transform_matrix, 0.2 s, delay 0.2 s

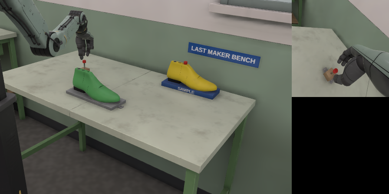R 801 53 125, 0 0 -100, 100 6 0, 45, tips 19 24 148, 31 88 150, 8 89 150, -13 48 80. Base. Camera -720 -626 650, 89 18 -43, 22 -97 5
matrix: -0.060 0.998 0.000 0.801 0.998 0.060 -0.001 0.053 -0.001 0.000 -1.000 0.125; gripper: 0.045; thumb: 0.019 0.024 0.148; index: 0.031 0.088 0.150; middle: 0.008 0.089 0.150; ring: -0.013 0.048 0.080
base: 0.000 0.000 0.000

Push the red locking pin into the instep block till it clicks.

matrix: -0.060 0.998 0.000 0.802 0.998 0.060 0.000 0.051 0.000 0.000 -1.000 0.100; gripper: 0.036; thumb: 0.019 0.028 0.148; index: 0.031 0.081 0.150; middle: 0.008 0.083 0.150
